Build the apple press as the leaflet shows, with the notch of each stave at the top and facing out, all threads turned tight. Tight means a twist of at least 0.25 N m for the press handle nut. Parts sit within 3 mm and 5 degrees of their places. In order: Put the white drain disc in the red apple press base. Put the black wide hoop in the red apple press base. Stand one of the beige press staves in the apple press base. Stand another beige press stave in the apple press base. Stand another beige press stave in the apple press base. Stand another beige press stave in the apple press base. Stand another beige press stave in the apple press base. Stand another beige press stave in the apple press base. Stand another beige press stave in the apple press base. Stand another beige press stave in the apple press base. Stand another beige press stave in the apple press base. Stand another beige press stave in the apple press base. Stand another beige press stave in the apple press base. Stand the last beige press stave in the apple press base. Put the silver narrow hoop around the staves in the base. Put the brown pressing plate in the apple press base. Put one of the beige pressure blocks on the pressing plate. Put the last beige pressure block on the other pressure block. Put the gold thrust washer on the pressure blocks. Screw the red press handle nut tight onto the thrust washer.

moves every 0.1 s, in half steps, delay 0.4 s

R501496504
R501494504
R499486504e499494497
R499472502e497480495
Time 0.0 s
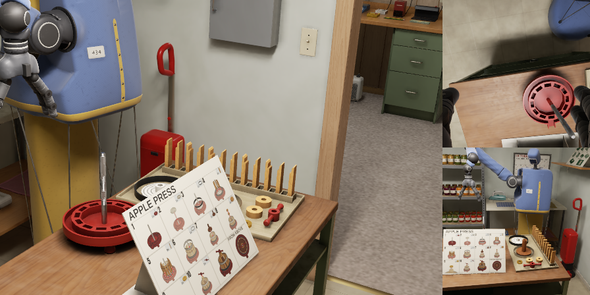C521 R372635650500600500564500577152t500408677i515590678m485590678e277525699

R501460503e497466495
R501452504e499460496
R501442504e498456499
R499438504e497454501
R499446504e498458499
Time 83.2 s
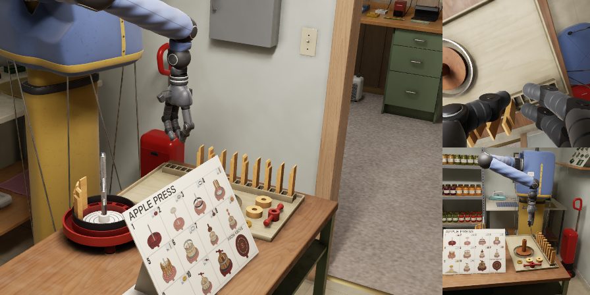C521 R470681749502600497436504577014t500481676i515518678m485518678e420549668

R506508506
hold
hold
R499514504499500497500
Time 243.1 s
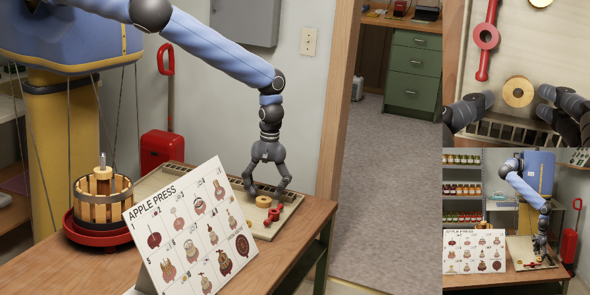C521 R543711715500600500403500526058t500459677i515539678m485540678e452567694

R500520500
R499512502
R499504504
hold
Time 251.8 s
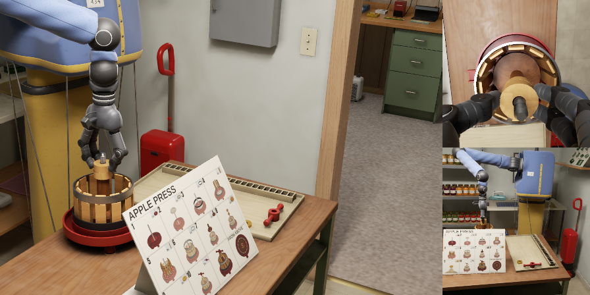C521 R425669657497600501415497553039t500470676i515532678m485531678e329538650

Rt500483494i500521494m500523494
Rt500493497
hold
R501480504t500507499i500493499m500493499
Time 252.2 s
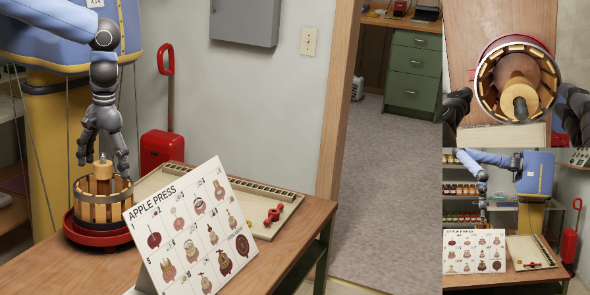C521 R425669657497600501415497553134t500419681i515576683m485575683e329538650

R504450508t500512500i500489500m500489500
R511424516t500511499i500489499m500490499e496470507
R524414529t500509499i500489499m500490499e510460508
R541422548t500507500i500489500m500490500e532460505
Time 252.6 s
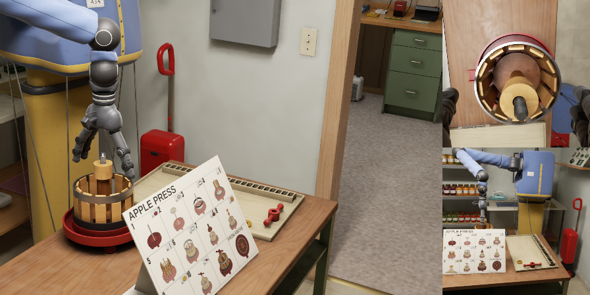C521 R425668657497600501415497553152t500408677i515589678m485589679e329538650

R559446564500502500500t500506500i500488500m500489500e559470501
R568472574t500506500i500488500m500488500e574474500
R574490576t500507500i500488500m500489500
R578496570t500508500i500488500m500488500
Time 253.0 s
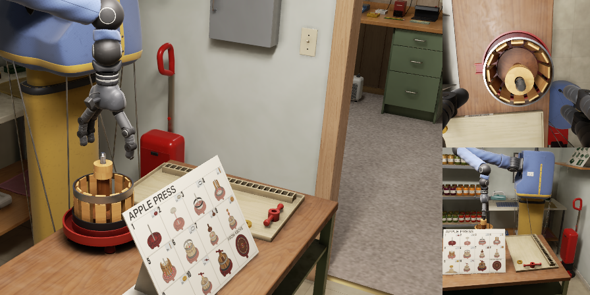C521 R428654660498600501415498553127t500423676i515573678m485574678e328532652

R581498565t500508500i500488500m500488500
R586498558501502498500t500509500i500488497m500488500e597494507
R593498550t500509500i500488491m500488494e597492512
R597498539t500510500i500487485m500488488e597496514
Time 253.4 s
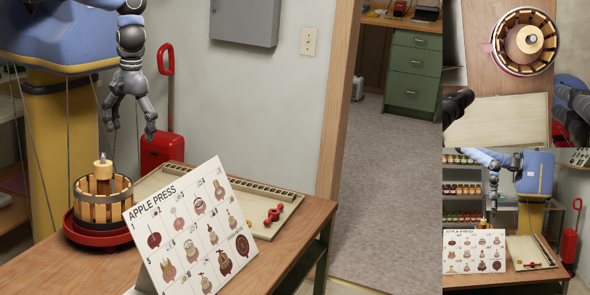C521 R443649675497600501416497553105t500432677i515558678m485560678e344526652

R600498528t500509500i500490486m500488483e597500518
R603496514t500510497i500496493m500496493
R601498500499502497500t500512490i500498497m500497494
R600502491t500512485m500498497
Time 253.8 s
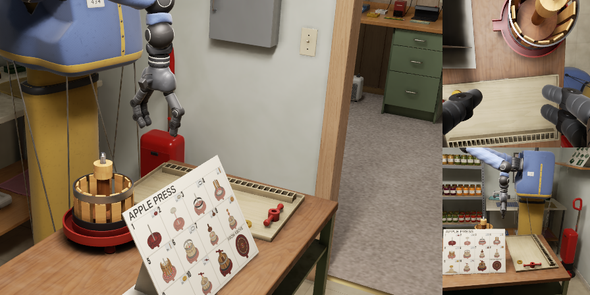C521 R461649686498600501416498554077t500443677i515541672m485544675e365523654

R597506486t500512489i500498498m500498498e581512523
R596516486t500513499i500492497m500492497e582518526
R592526484499502497500t500499501i500501500m500500499e578526524
R587538487t500499496i500501500m500500499e575536523
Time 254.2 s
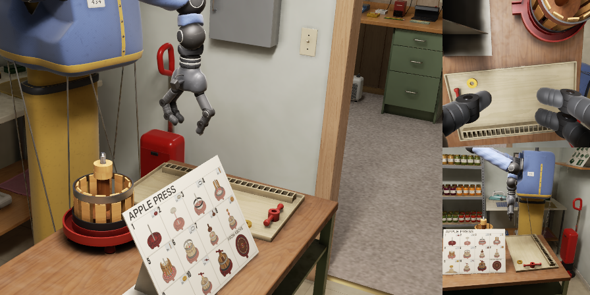C521 R483649687498600501417498555054t500458670i515534661m485535662e385523658

R578548486t500495496i500504501m500504501e571544522
R567560489t500499497m500502501e563552519
R556568489499502497500t500500498e559552520
R547572493e551556517
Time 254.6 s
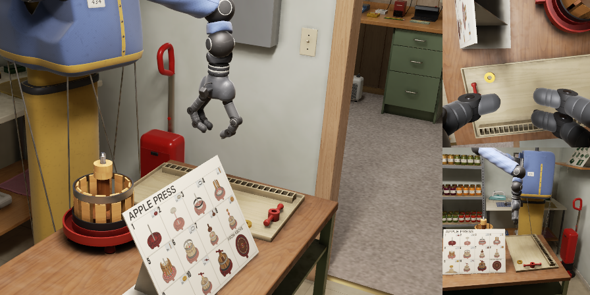C521 R503654684498600501417498556042t500467664i515531659m485531659e403526664

R540574494497502497500e545560515
R533578496e540564513
R526580498e537562515
R520580496
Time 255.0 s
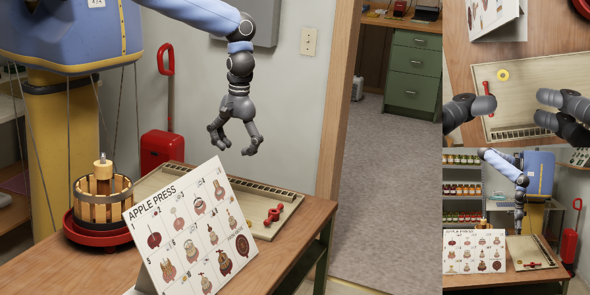C521 R516665681498600501417498556046t500465659i515533660m485533660e417535669

R516580497
R511580499
R510578501499502497500
R508576503
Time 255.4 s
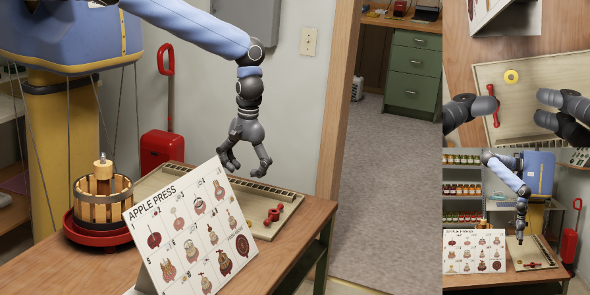C521 R523682680499600501418498557045t500465658i515533660m485533660e426546672

R504576501
R501570503e518550517
R499560502e518546515
R499538502
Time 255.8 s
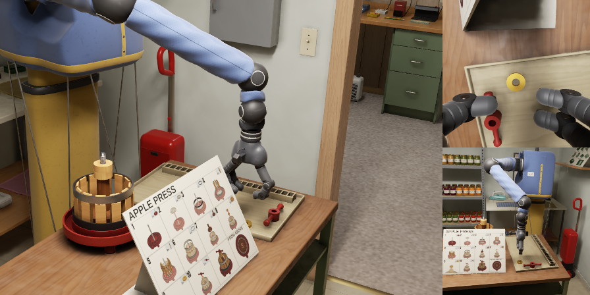C521 R527701679499600501418499557045t500465658i515533660m485533660e431558675

R499516502
hold
hold
hold
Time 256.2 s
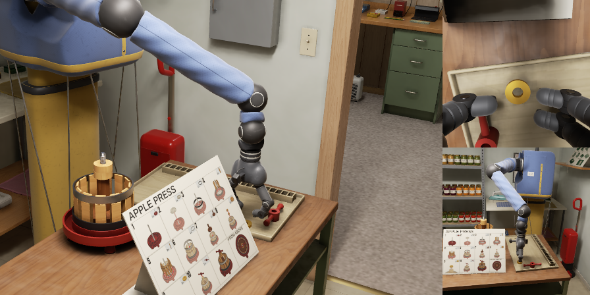C521 R527715679499600500418499557045t500465658i515533660m485533660e435568677

R501512504498506499500
R500526506498512499500
R498532506
R499528502
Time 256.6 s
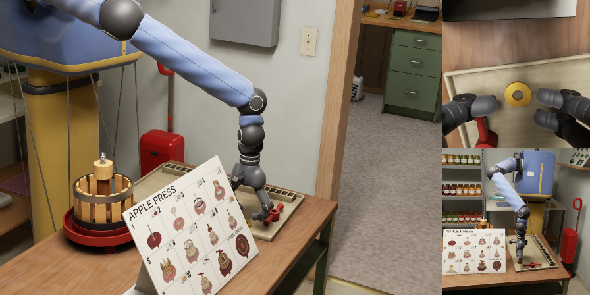C521 R527716679500600500418500557045t500465658i515533660m485533660e435570678

R499520502
R499512504
R499504504
hold
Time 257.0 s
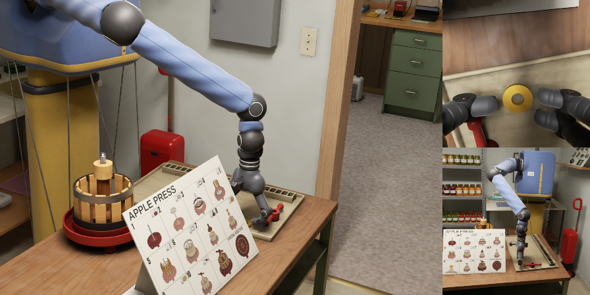C521 R527722679500600500421500562045t500465658i515533660m485533660e435574678

hold
Rt500506500i500496500m500496500
Ri500495500m500495500
Rt500506500m500495500
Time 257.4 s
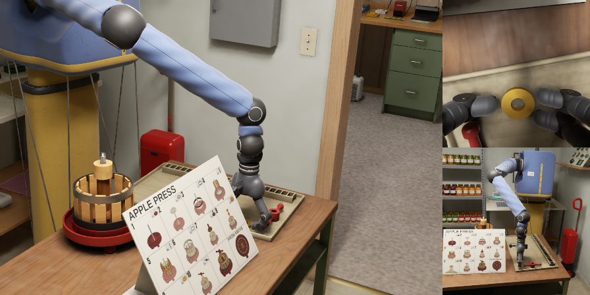C521 R527724679500600500421500562045t500465658i515533660m485533660e436576679

Ri500495500m500495500
Rt500503500i500496500m500495500
Rt500497500i500496500m500501500
Ri500495500m500501500
Rt500507497i500495498m500494498
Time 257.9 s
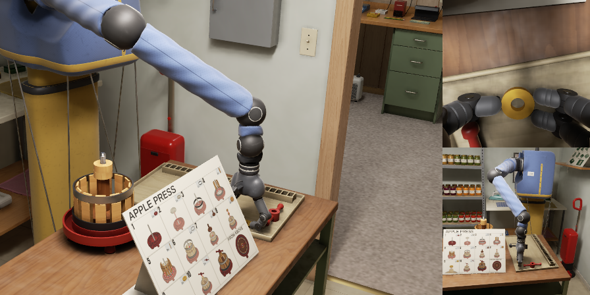C521 R527725680500600500421500562035t500471658i515529660m485529660e436576679

Rt500516493i500489495m500486495
Rm500488495
hold
Rt500515493i500489494m500488495
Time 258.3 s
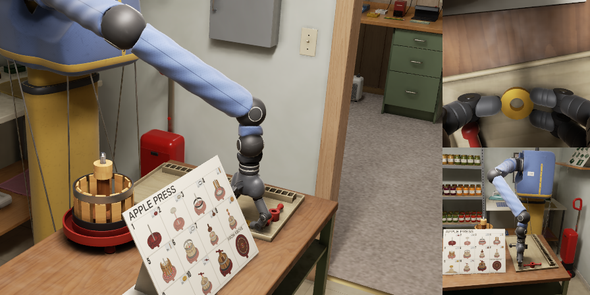C521 R527725680500600500421500562034t500470659i515525660m485528660e436576679

Rt500516492i500487494m500486494
Rm500486495
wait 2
R499494502
R499486502
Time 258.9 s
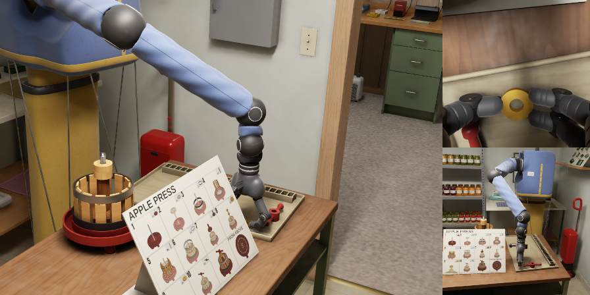C521 R527725679500600499421500562030t500472658i515524660m485526659e436576679

R499464502
R499438504
R499414504t500518491i500486493m500485493
R495398503500502500500t500520490i500484492m500483492e488436485
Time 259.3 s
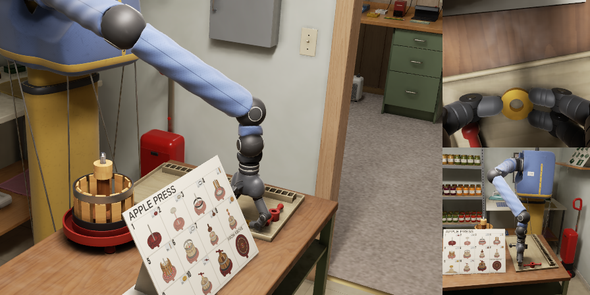C521 R527724679500600500421500562030t500472659i515524660m485526660e436576679

R492386504t500522488i500482491m500481491
R487378506502502501500t500523487i500481491m500480491
R478376508
R470378509501502503500
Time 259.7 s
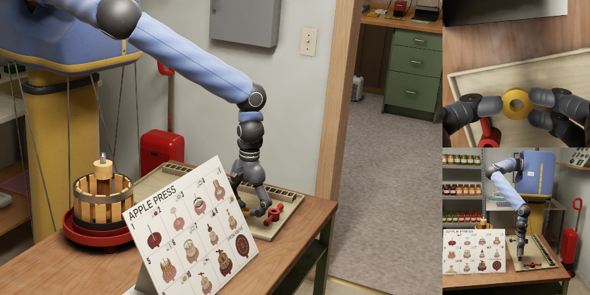C521 R527711680500600499421501562030t500472659i515524660m485526660e433569676

R456384511e456428481
R445388513501502503500e444430477
R430398514e435436474
R418410519501502503500e424448470
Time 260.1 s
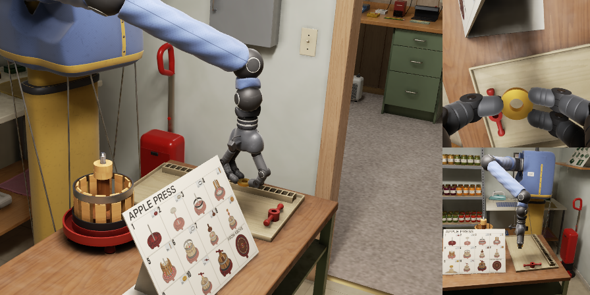C521 R523687680501600499422501563029t500473659i515524660m485525660e426553672

R404428521501502503500e417456470
R393446523501504503500e408468467
R385462522e407476469
R380476523501502503500
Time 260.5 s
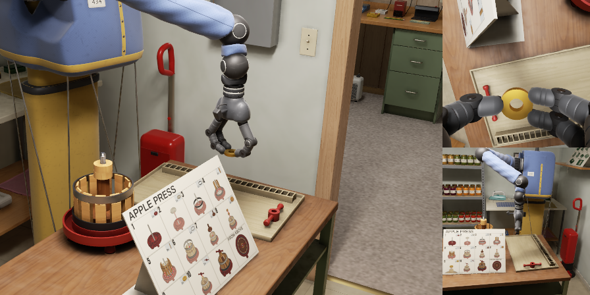C521 R511665682501600499423501564029t500473659i515524660m485525660e413537666

R378488518501502503500
R379494508
R379496491501502503500e392502476
R380496474501502503500
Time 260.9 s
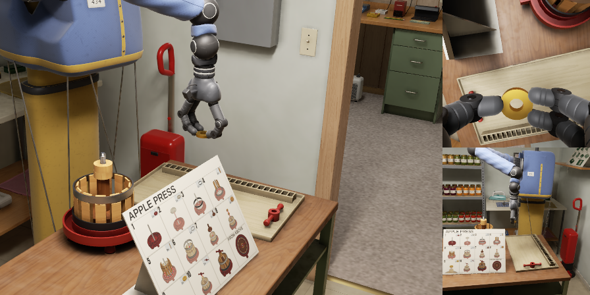C521 R489655686501600499424501565029t500473659i515524660m485525660e394529659

R386494462501502503500
R391496448501502503500
R397494436501502503500e380516493
R403494429499502502500e384514499
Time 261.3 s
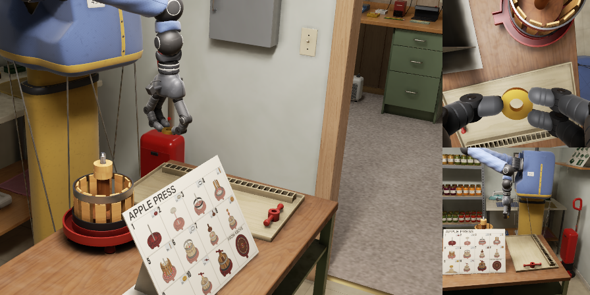C521 R464654686501600499425501566029t500473659i515524660m485525660e371528653

R408494423499502502500e389518503
R417496421499502502500e401524505
R435512436499502502500e425524504
R456524456
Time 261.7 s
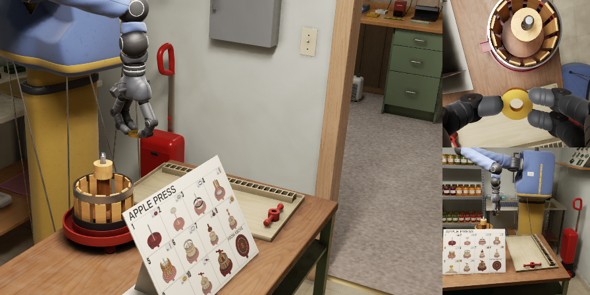C521 R442654674501600500426500567029t500473659i515524660m485525660e345531651

R478520478
hold
hold
hold
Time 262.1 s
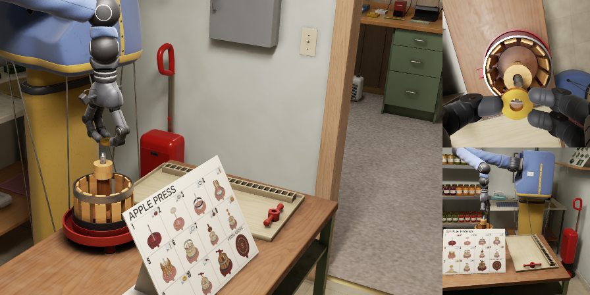C521 R426655659501600501427500568029t500473659i515524660m485525660e325535652

R496500505496500499500
R494506506497500497500
R496510507
R498512506
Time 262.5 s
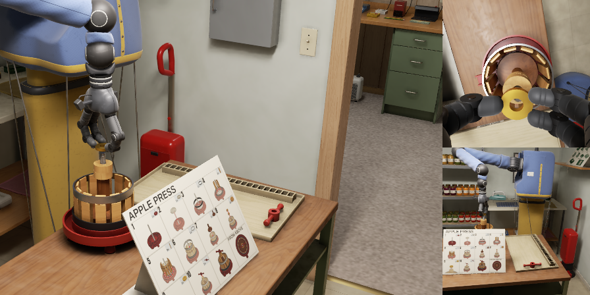C521 R424657657500600500427500568029t500473659i515524660m485525660e322536652

R501514503
R501516503
R501524504
R499530504
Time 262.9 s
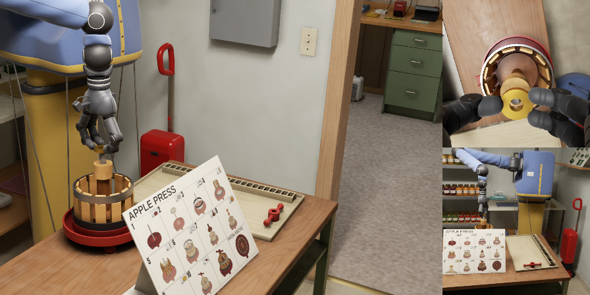C521 R423659657501600499427501568029t500473659i515524660m485525660e321538652

R499526502
R499516502
R499506504
hold
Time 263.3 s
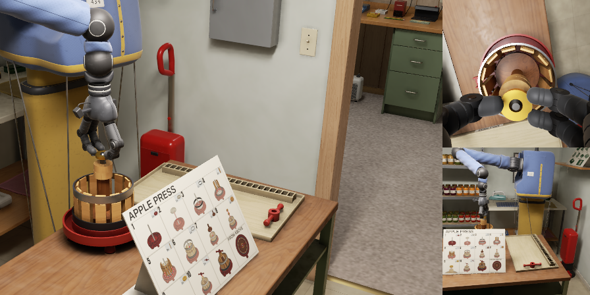C521 R424664657501600499427501568028t500473659i515522660m485526660e322539651

hold
hold
Rt500512494i500491496m500489495
Rt500500501i500499500m500499500
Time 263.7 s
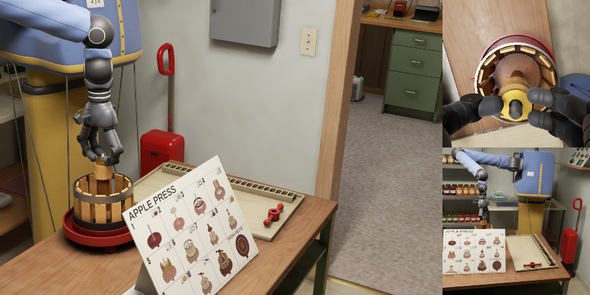C521 R424667657501600499427502568028t500473659i515522660m485526660e323541651

R501496504t500498500i500501500m500501500
R501490504t500497500i500503500m500503500
R499468502t500496500i500505500m500505500e492486504
R499448502t500492499i500511500m500509500e485478506
R501458504t500494499m500506500
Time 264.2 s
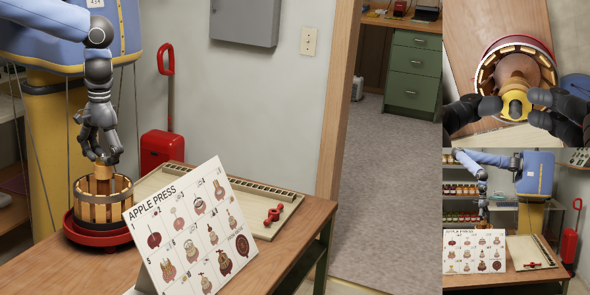C521 R424667657501600499427502568029t500472660i515522660m485525660e323541651

Rt500497500m500503500
hold
Rt500501500
hold
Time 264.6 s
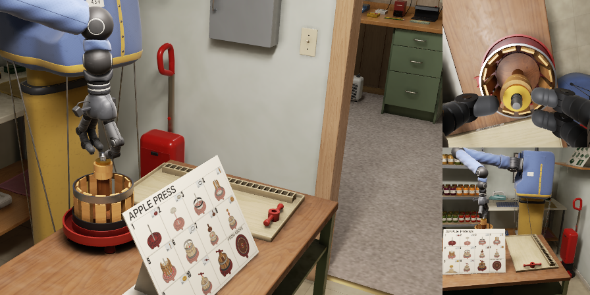C521 R424661657502600499427502568042t500466659i515530660m485532661e321539651

R499496504
R513502519i500499499m500499499
R538512544500498500500t500503500i500496499m500496499
R559524569500496500500t500500501i500499499m500498499
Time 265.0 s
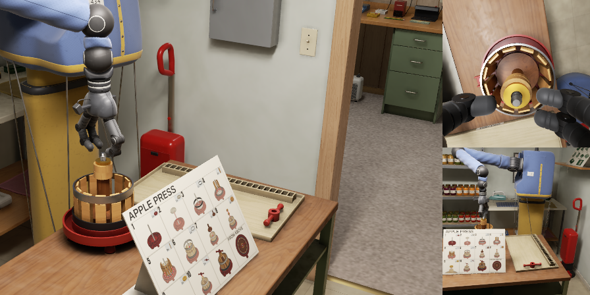C521 R424661657501600499427501568046t500465659i515534660m485534661e321538651

R572532581500494500500t500506498i500495499m500495499e594500490
R577536585500492500500t500500499i500501501m500501501e608502492
R582534582500492500500t500499500m500501501e609504495
R584534577501492498500e612516500
